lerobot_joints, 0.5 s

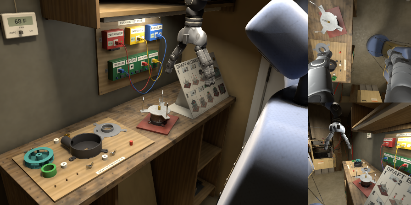R joints 161 42 -120 131 -74 51 -11, 476 -216 341, 0 1 -100, -100 -4 0, 152, tips 0 -92 177, 15 90 178, -15 90 178. Torso joints 555. Base. Camera -30 583 654, 58 -70 -42, -76 -65 4
{"j1.pos": 161.2, "j2.pos": 42.5, "j3.pos": -120.5, "j4.pos": 131.0, "j5.pos": -74.5, "j6.pos": 51.3, "j7.pos": -10.6, "grip.pos": 100, "thumb_x.pos": 0.0, "thumb_y.pos": -91.8, "thumb_z.pos": 176.7, "index_x.pos": 15.2, "index_y.pos": 90.2, "index_z.pos": 178.2, "middle_x.pos": -15.2, "middle_y.pos": 90.2, "middle_z.pos": 178.2, "t1.pos": 555.1, "forward.pos": 0.0, "left.pos": 0.0, "turn_left.pos": 0.0}

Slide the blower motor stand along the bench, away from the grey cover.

{"j1.pos": 161.6, "j2.pos": 42.3, "j3.pos": -120.5, "j4.pos": 130.5, "j5.pos": -74.9, "j6.pos": 51.9, "j7.pos": -11.2, "grip.pos": 100, "thumb_x.pos": 0.0, "thumb_y.pos": -91.7, "thumb_z.pos": 176.7, "index_x.pos": 15.2, "index_y.pos": 90.1, "index_z.pos": 178.2, "middle_x.pos": -15.2, "middle_y.pos": 90.1, "middle_z.pos": 178.2, "t1.pos": 503.5, "forward.pos": 0.0, "left.pos": 0.1, "turn_left.pos": 0.0}
